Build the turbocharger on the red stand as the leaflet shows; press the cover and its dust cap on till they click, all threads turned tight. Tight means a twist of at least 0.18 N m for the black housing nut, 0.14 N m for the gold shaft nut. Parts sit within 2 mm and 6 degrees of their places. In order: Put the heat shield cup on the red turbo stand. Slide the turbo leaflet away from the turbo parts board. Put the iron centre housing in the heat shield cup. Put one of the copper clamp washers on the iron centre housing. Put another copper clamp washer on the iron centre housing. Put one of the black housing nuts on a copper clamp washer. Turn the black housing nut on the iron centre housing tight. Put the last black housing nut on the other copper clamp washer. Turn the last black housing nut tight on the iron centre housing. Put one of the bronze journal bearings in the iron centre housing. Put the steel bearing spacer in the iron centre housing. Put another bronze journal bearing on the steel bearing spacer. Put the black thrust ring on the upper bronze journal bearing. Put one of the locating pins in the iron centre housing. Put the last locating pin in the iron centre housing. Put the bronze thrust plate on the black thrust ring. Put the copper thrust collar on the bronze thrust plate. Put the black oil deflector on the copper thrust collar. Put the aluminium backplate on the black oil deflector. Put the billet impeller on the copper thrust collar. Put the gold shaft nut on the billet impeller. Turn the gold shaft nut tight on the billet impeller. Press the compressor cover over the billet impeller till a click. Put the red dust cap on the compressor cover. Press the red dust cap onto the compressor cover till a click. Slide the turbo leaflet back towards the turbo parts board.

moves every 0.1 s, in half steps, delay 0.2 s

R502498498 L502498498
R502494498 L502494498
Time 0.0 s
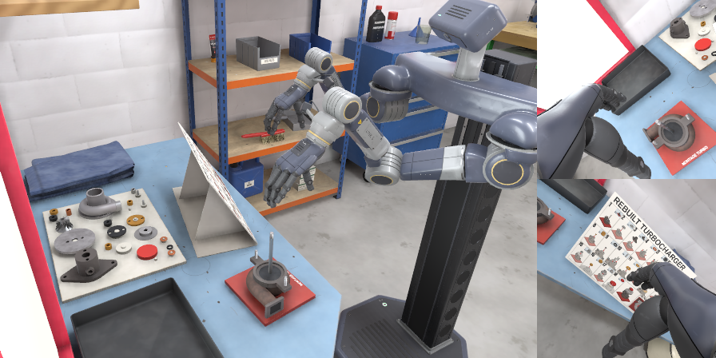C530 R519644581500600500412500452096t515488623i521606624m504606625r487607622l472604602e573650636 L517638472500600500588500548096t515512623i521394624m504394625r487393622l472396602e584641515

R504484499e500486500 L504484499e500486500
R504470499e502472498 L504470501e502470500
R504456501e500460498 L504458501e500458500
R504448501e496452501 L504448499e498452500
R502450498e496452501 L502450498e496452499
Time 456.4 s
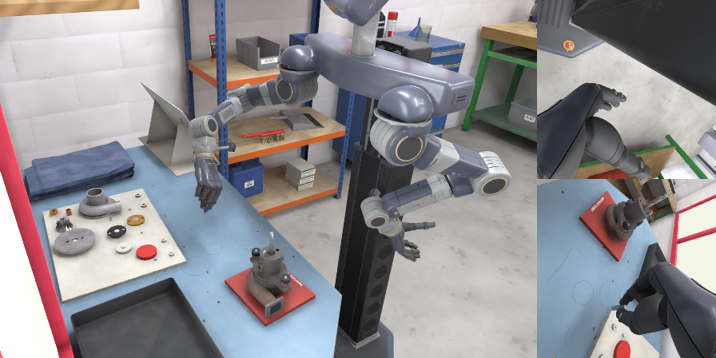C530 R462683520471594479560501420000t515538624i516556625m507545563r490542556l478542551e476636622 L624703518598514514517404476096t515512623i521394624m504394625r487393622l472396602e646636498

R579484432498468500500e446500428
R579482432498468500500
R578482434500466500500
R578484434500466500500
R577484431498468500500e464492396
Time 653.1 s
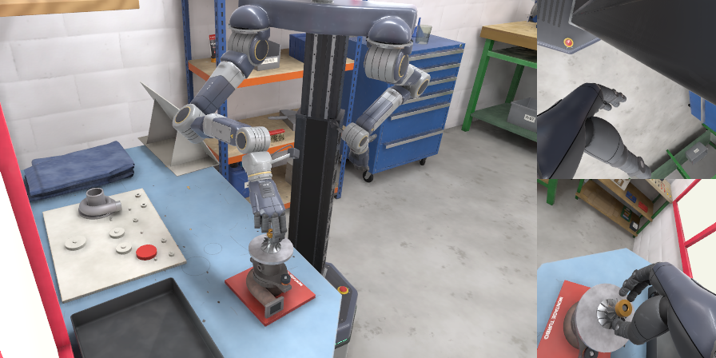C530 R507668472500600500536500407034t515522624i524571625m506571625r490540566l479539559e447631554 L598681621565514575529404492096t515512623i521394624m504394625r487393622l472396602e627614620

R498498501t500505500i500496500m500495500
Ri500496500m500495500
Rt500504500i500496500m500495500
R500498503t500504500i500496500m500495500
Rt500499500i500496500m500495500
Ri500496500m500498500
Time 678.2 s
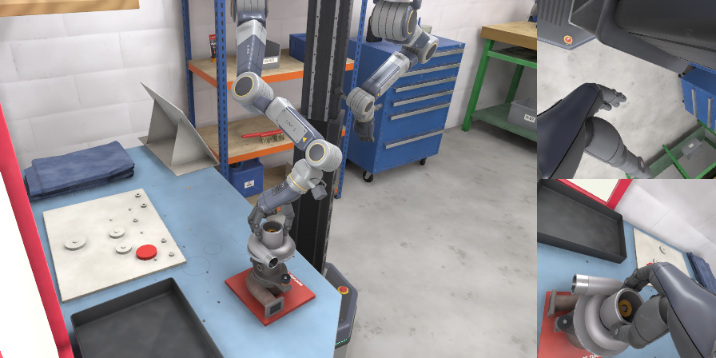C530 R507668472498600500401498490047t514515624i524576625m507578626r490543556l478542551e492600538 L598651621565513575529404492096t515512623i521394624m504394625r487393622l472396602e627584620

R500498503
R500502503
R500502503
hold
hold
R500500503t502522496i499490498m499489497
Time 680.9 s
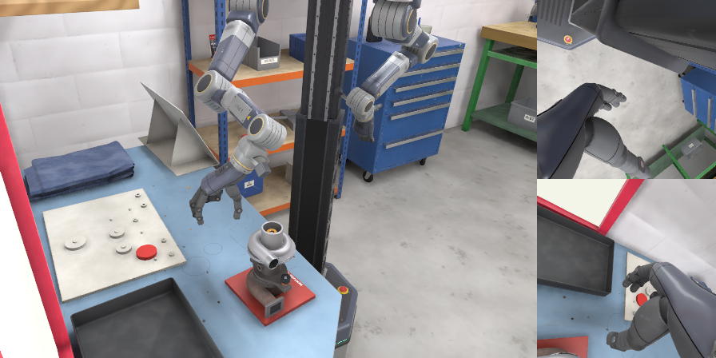C530 R468653468499600500402499478072t515503624i524590625m506590626r490541566l479539560e461603547 L598651621565513575529404492096t515512623i521394624m504394625r487393622l472396602e627584620

R401508541500490500500e450522567
R406522547501490502500e459524570
R417542549500490503500e472526573
R432562550498490501500
R446576552500490500500
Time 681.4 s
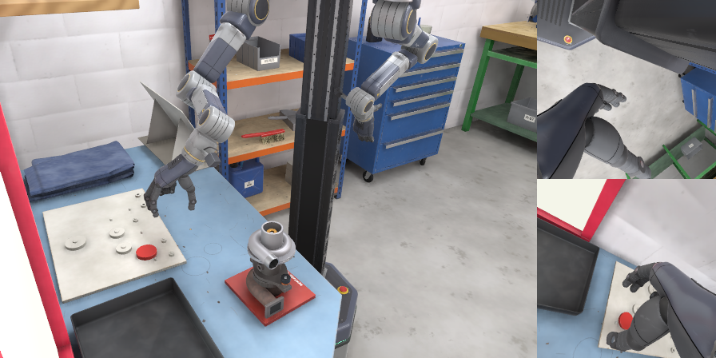C530 R440656478498600500405498469072t515503624i524590625m506590626r490541566l479539560e448610566 L598651621565513575528404492096t515512623i521394624m504394625r487393622l472396602e627584620

R457584549500492500500
R461588548498492501500
R462588550498490501500e509520553
R462588550500492500500
R460588550500492500500
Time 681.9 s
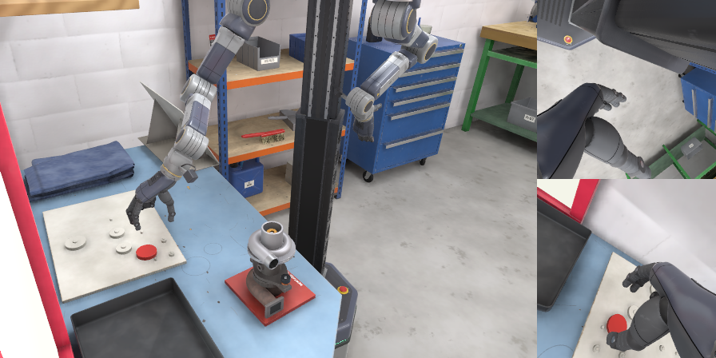C530 R426679492498600499408498460072t515503624i524590625m506590626r490541566l479539560e450617583 L598651621565514575529404493096t515512623i521394624m504394625r487393622l472396602e627584620

R464582546500492500500
R471566539498494501500
R481542524498496501500
R493518510
hold
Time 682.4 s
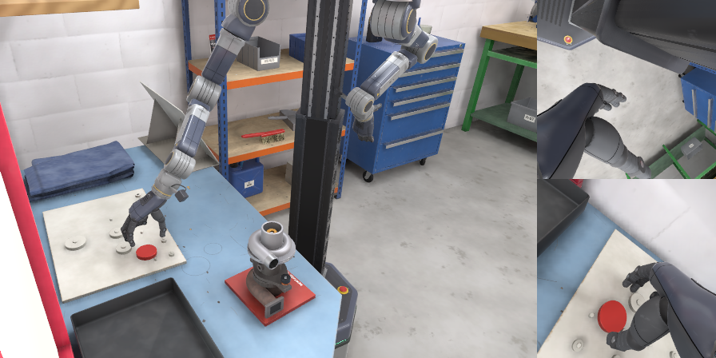C530 R417701504498600499411498454072t515503624i524590625m506590626r490541566l479539560e452620589 L597651621565514575528404493096t515512623i521394624m504394625r487393622l472396602e627584620

hold
hold
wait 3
R502498499
hold
hold
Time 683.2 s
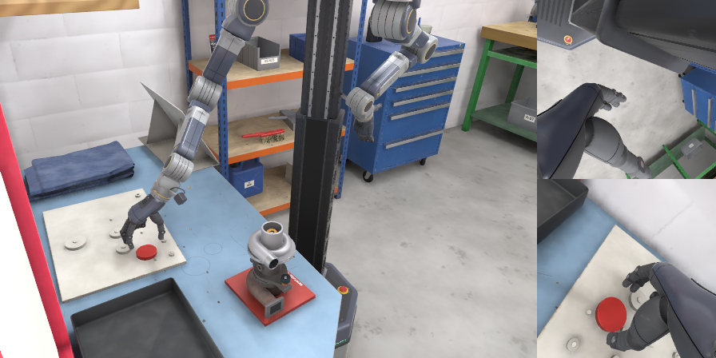C530 R416702504498600499412498453072t515503624i524590625m506590626r490541566l479539560e452620589 L598651621565514575528404493096t515512623i521394624m504394625r487393622l472396602e627584620

hold
R500516503t500504500i499498500m500499499l500500499
R498532504500498500500t500509500i499496500m500496499r500500498l500501498e494496485
R498534504t500501500i500499500m500499500r500499500l500501500
R498530504r500500501l500500501
R498524504r500500501
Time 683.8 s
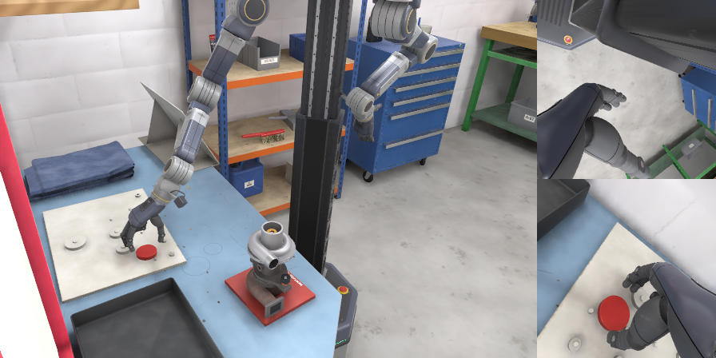C530 R416706504498600499412498453064t515509624i523587625m506588625r490540565l479539559e452619586 L598651621565514575529404493096t515512623i521394624m504394625r487393622l472396602e627584620

R498516501
R498510501
R501506502
hold
R501500502
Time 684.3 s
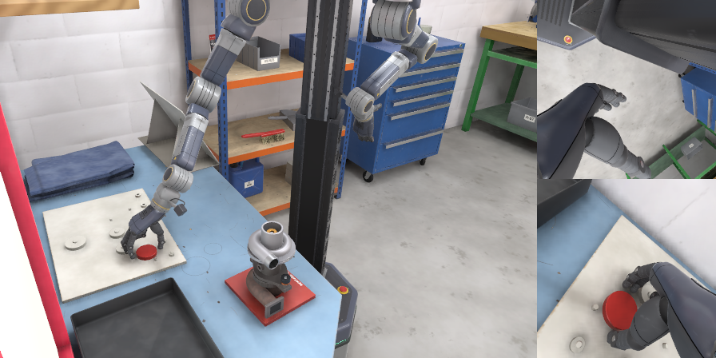C530 R415712505498600499412498453069t515505624i524589625m506589625r490540566l479539560e452619583 L598651621565514575528404493096t515512623i521394624m504394625r487393622l472396602e627584620

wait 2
Rt500505500i500496500m500496500
Rt500506500i500495500m500495500
Ri500495500m500495500
Rt500505500i500495500m500495500
Rt500504500i500495500m500495500
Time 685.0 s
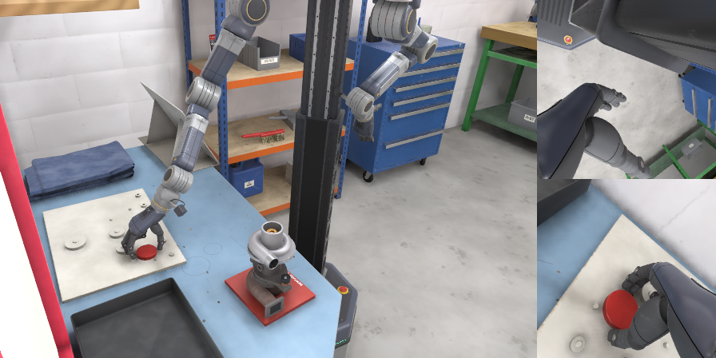C530 R415712505498600499412498453060t515509624i524585625m506585625r490540566l479539560e452619583 L598651621565514575528404493096t515512623i521394624m504394625r487393622l472396602e627584620

Rt500499500i500495500m500495500
Rt500504500i500499500m500498499l500500499
Rt501513499i499496500m500496499r500500498l500500498
Rt501522497i499493499m500493498r500500497l501500497
Rt501522497i499491499m500491498r500500497
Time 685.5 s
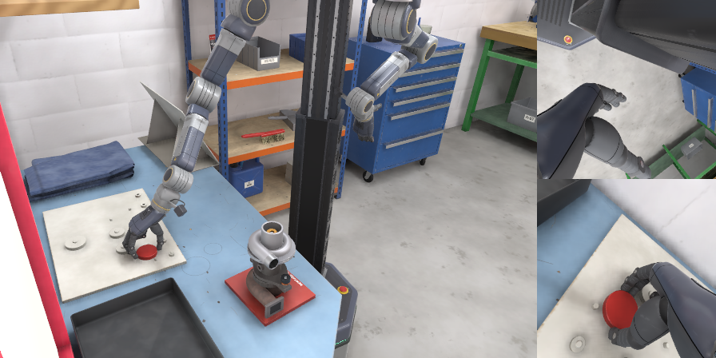C530 R415712505498600499412498453056t515510624i524581626m506581625r490540566l478539560e452619583 L598651621565514575528404493096t515512623i521394624m504394625r487393622l472396602e627584620

R501496502t501522497i499489499m500489498r500500497l501501497
R501484502i499488499r500500497
R503468500r500500497l500500498
R508442497r500500497l500500498
R516420495500498500500e497504537
